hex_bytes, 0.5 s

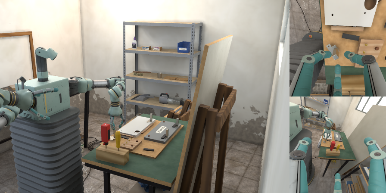R -454 397 1213, 61 29 74, 73 17 -67, 142, tips 0 -82 147, 71 41 147, -71 41 147. L -192 746 1736, 0 100 0, 99 0 12, 40, tips 0 28 147, 24 -14 146, -24 -14 147. Base. Camera 859, 0 29 96, 100 -1 0

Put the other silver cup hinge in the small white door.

8008008008008008000008008008008008008008008008007F98009538028037E3E8080079A7DF7778507D28868477CB800800800
